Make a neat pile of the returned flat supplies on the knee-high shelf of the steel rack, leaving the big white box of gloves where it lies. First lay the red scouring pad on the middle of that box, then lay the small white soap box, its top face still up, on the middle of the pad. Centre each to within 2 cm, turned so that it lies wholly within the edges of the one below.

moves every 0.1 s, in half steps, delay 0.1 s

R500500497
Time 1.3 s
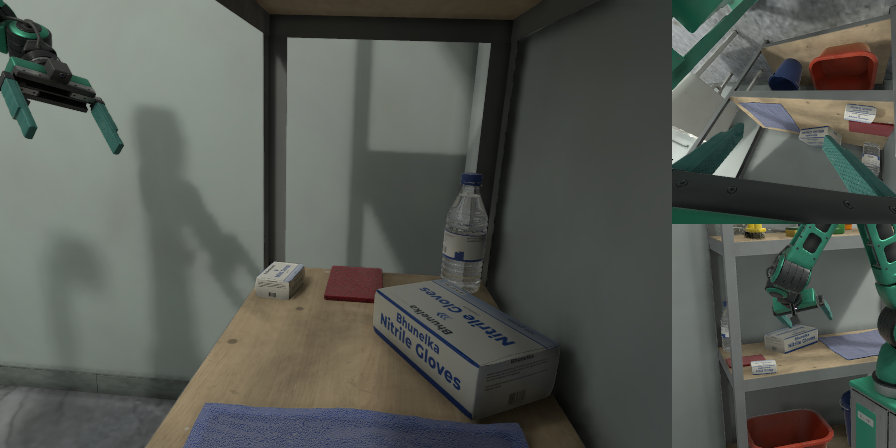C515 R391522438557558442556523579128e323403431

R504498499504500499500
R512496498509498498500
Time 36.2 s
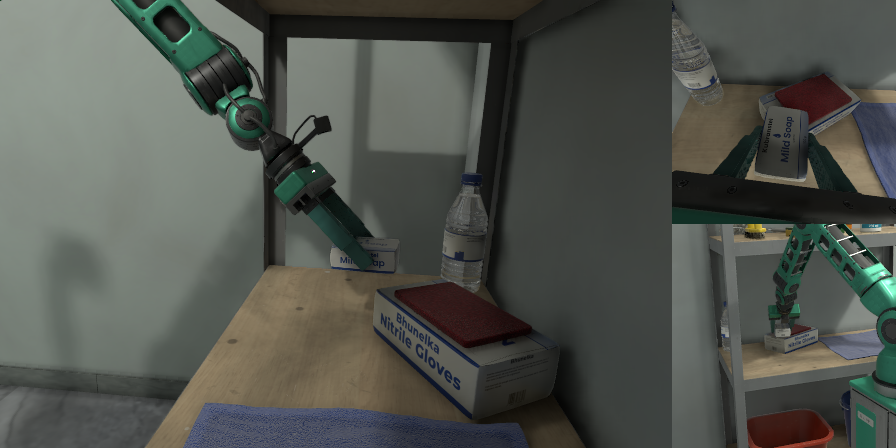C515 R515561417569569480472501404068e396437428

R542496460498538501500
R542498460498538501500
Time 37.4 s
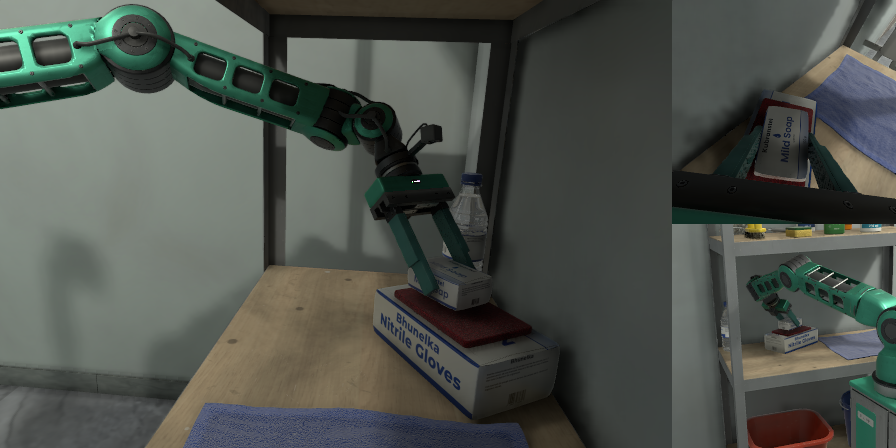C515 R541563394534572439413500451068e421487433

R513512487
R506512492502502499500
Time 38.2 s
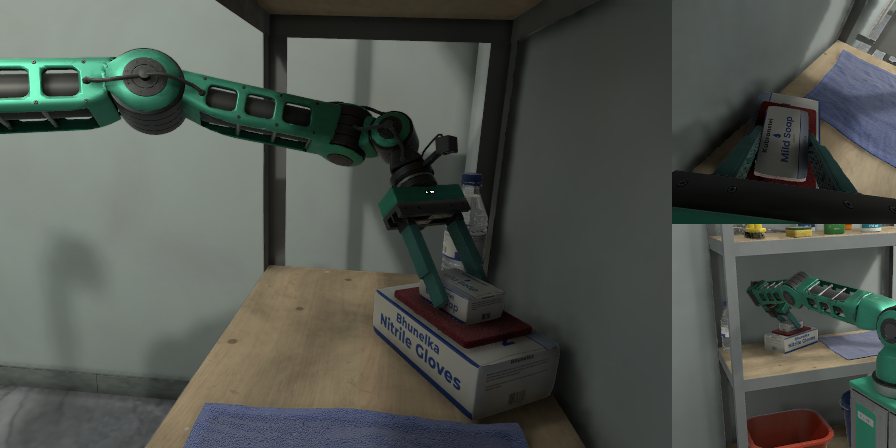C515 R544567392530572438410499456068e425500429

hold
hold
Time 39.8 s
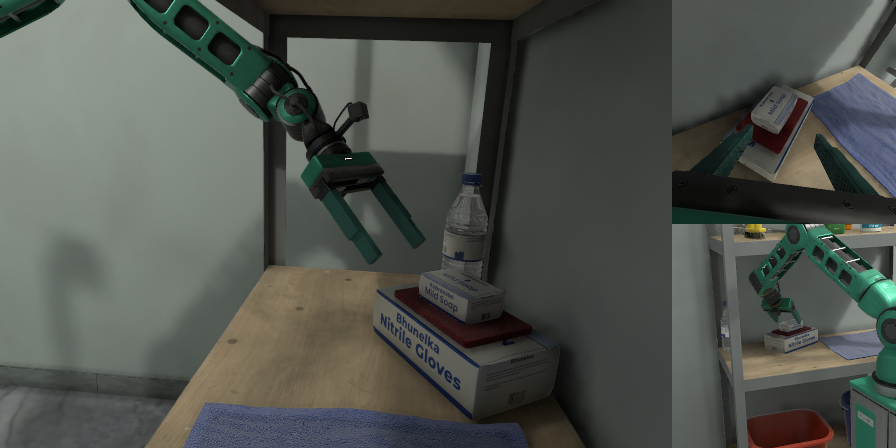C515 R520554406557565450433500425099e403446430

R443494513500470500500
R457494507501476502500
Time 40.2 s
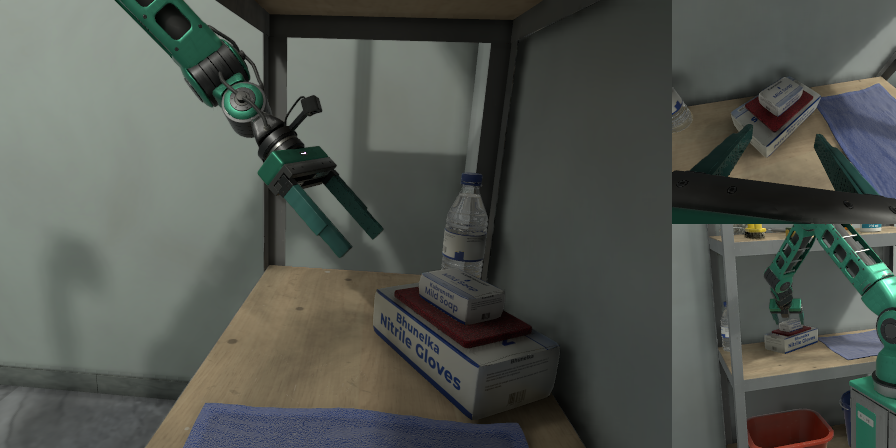C515 R507552409568565465454501411099e391431423

R491500502
R497500500501498502500
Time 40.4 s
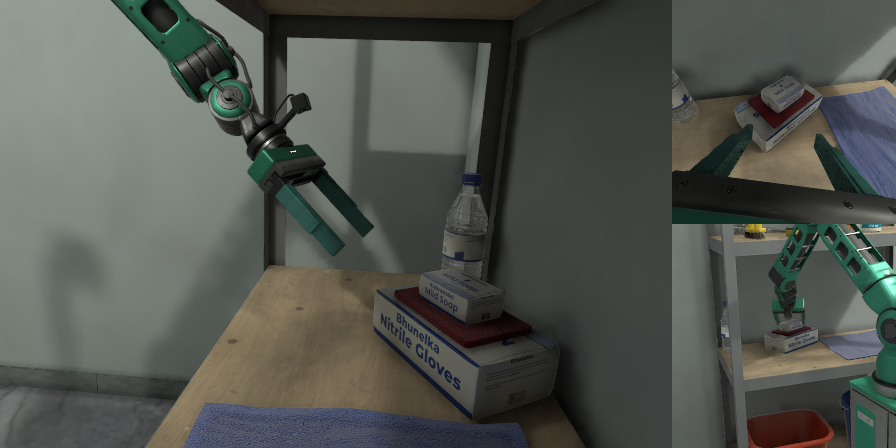C515 R506552410569565467456500410099e391430423

hold
R500498497500500500500
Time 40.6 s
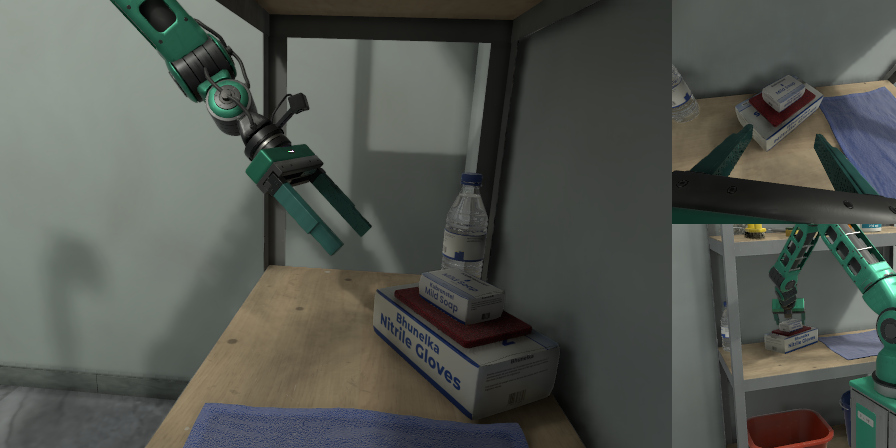C515 R505552410569565468457501410099e390430423

hold
R500500497
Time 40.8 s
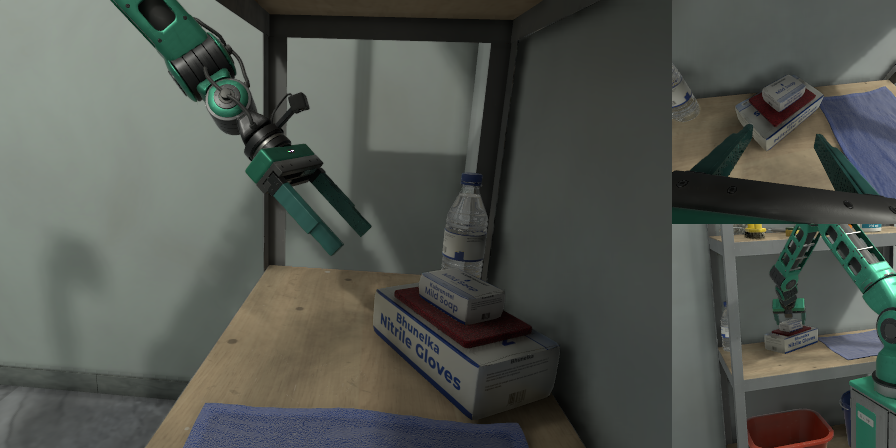C515 R505552410569565468457501410099e390430423

hold
hold
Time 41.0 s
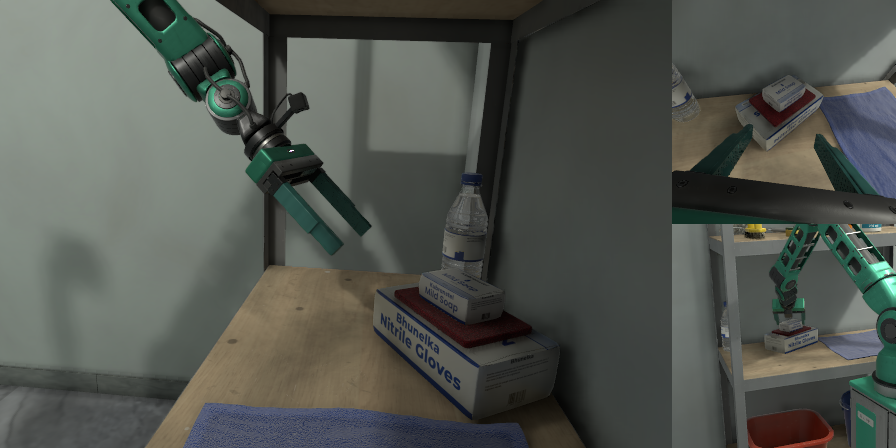C515 R505552410569565468457500410099e390430423

hold
hold
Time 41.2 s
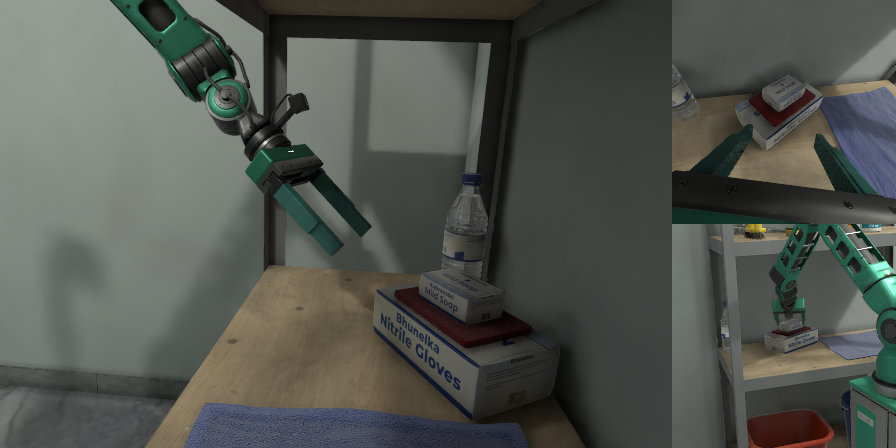C515 R505552410569565468457500410099e391430423

hold
hold
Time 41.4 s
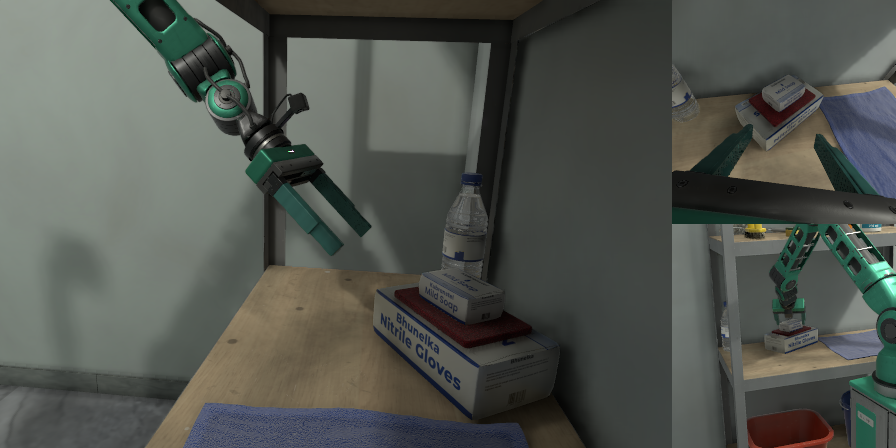C515 R505552410569565468457500410099e391430423

hold
hold
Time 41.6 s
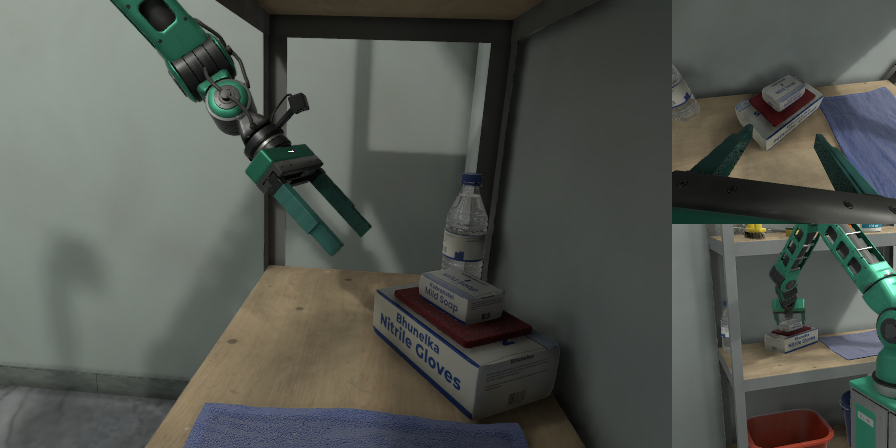C515 R505552410569565468457500410099e391430423

done
